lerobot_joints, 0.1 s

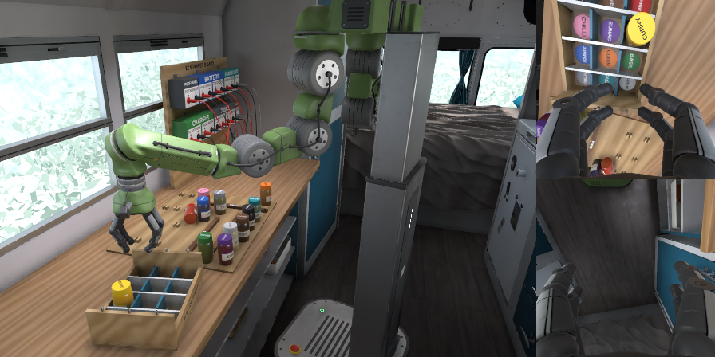R joints 80 -17 78 56 111 159 29, 150 -594 170, 0 0 -100, 100 2 0, 126, tips 18 -74 147, 18 74 147, -18 74 147, -18 -74 147. L joints 58 5 61 44 127 140 -78, 341 609 143, 1 1 -100, 83 56 1, 36, tips 19 26 147, 18 -26 146, -18 -26 147, -18 26 146. Torso joints 703. Base. Camera -350 1139 634, 48 -79 -37, -85 -52 0
{"right_j1.pos": 80.0, "right_j2.pos": -17.4, "right_j3.pos": 77.8, "right_j4.pos": 56.2, "right_j5.pos": 110.5, "right_j6.pos": 158.7, "right_j7.pos": 29.2, "right_grip.pos": 100, "right_thumb_x.pos": 18.4, "right_thumb_y.pos": -73.9, "right_thumb_z.pos": 146.7, "right_index_x.pos": 18.4, "right_index_y.pos": 73.7, "right_index_z.pos": 146.7, "right_middle_x.pos": -18.4, "right_middle_y.pos": 73.7, "right_middle_z.pos": 146.7, "right_ring_x.pos": -18.4, "right_ring_y.pos": -73.7, "right_ring_z.pos": 146.7, "left_j1.pos": 57.8, "left_j2.pos": 5.1, "left_j3.pos": 60.8, "left_j4.pos": 43.6, "left_j5.pos": 126.5, "left_j6.pos": 139.6, "left_j7.pos": -77.6, "left_grip.pos": 28, "left_thumb_x.pos": 18.7, "left_thumb_y.pos": 26.1, "left_thumb_z.pos": 147.0, "left_index_x.pos": 18.4, "left_index_y.pos": -25.6, "left_index_z.pos": 146.5, "left_middle_x.pos": -18.4, "left_middle_y.pos": -26.1, "left_middle_z.pos": 146.7, "left_ring_x.pos": -18.4, "left_ring_y.pos": 26.0, "left_ring_z.pos": 146.4, "t1.pos": 703.4, "forward.pos": 0.0, "left.pos": 0.0, "turn_left.pos": 0.0}

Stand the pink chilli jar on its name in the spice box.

{"right_j1.pos": 80.0, "right_j2.pos": -16.8, "right_j3.pos": 76.0, "right_j4.pos": 57.5, "right_j5.pos": 110.0, "right_j6.pos": 159.4, "right_j7.pos": 28.6, "right_grip.pos": 100, "right_thumb_x.pos": 18.4, "right_thumb_y.pos": -73.8, "right_thumb_z.pos": 146.7, "right_index_x.pos": 18.4, "right_index_y.pos": 73.6, "right_index_z.pos": 146.7, "right_middle_x.pos": -18.4, "right_middle_y.pos": 73.6, "right_middle_z.pos": 146.7, "right_ring_x.pos": -18.4, "right_ring_y.pos": -73.6, "right_ring_z.pos": 146.7, "left_j1.pos": 52.2, "left_j2.pos": -3.3, "left_j3.pos": 66.9, "left_j4.pos": 47.4, "left_j5.pos": 123.6, "left_j6.pos": 143.5, "left_j7.pos": -70.0, "left_grip.pos": 28, "left_thumb_x.pos": 18.5, "left_thumb_y.pos": 26.8, "left_thumb_z.pos": 146.9, "left_index_x.pos": 18.4, "left_index_y.pos": -25.9, "left_index_z.pos": 146.5, "left_middle_x.pos": -18.4, "left_middle_y.pos": -26.0, "left_middle_z.pos": 146.7, "left_ring_x.pos": -18.4, "left_ring_y.pos": 25.8, "left_ring_z.pos": 146.4, "t1.pos": 706.5, "forward.pos": 0.0, "left.pos": 0.1, "turn_left.pos": 0.0}
